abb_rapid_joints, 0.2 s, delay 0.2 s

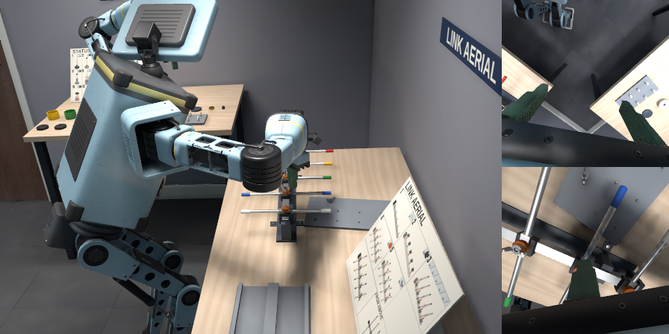R joints 120 68 -92 121 89 -88 -136, 433 -322 875, 0 1 -100, 16 -99 -1, 0. L joints 44 117 25 125 135 -103 44, 290 356 1136, 0 0 -100, 0 100 0, 110. Torso joints 363. Base. Camera -213 -1485 1628, 36 81 -46, 90 -43 -7
T_ROB_R: MoveAbsJ [120.1,68.0,-91.8,120.8,89.3,-88.3,-136.2], vmax, fine, tool0;
T_ROB_R: g_MoveTo 0.0;
T_ROB_L: MoveAbsJ [43.5,116.5,25.3,125.4,135.0,-102.8,43.7], vmax, fine, tool0;
T_ROB_L: g_MoveTo 110.0;
Set_torso [362.8];
Set_base [0.0,0.0,0.0];

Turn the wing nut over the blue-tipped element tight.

T_ROB_R: MoveAbsJ [120.0,69.1,-91.8,121.7,89.3,-88.3,-136.5], vmax, fine, tool0;
T_ROB_L: MoveAbsJ [43.6,116.5,25.3,125.4,135.1,-102.8,43.7], vmax, fine, tool0;
